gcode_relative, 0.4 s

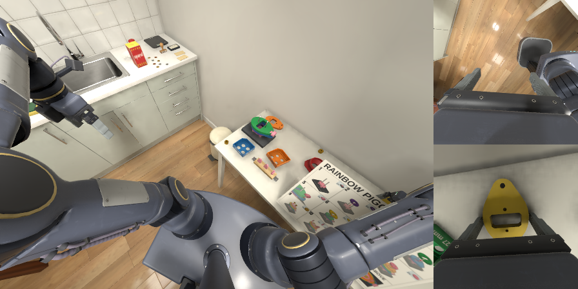R 424 -675 14, 1 0 -100, -52 -85 0, 103. L 150 468 412, 0 0 -100, 0 -100 0, 110. Base. Camera 36 24 750, 49 20 -85, 37 -93 0

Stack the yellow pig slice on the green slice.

T1 G91 G1 X-0.3 Y0.0 Z-0.2 A-0.1 B0.2 C0.0 S63.1
